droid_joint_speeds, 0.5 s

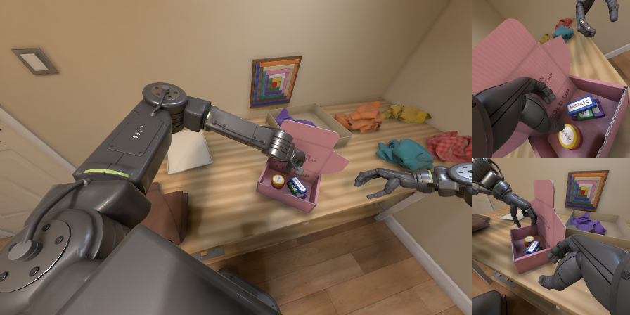R joints 75 51 -85 70 136 -67 -30, 540 -212 952, -46 44 -77, 69 72 0, 34, tips 13 16 104, 18 63 105, 3 63 105, -11 63 102, -23 65 92. L joints 93 30 -109 107 47 -50 73, 536 10 936, 4 -8 -100, -91 41 -7, 40, tips 13 -13 105, 20 -65 105, 5 -66 105, -8 -34 55, -18 -33 50. Torso joints 727. Base. Head 27 48. Camera 125 35 1395, 60 30 -74, 45 -89 0

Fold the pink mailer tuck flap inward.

[0.00, 0.00, 0.00, 0.00, 0.00, 0.00, 0.00, 0.58, 0.000, 0.000, 0.000, 0.000, 0.000, 0.000, 0.000, 0.000, 0.000, 0.000, 0.000, 0.000, 0.000, 0.000, 0.000, 0.15, 0.22, 0.26, 0.33, -0.13, -0.40, 0.58, 0.50, 0.000, 0.000, 0.000, 0.000, 0.000, 0.000, 0.000, 0.000, 0.000, 0.000, 0.000, 0.000, 0.000, 0.000, 0.000, -0.001, 0.000, 0.000, 0.000, 0.00, 0.00]
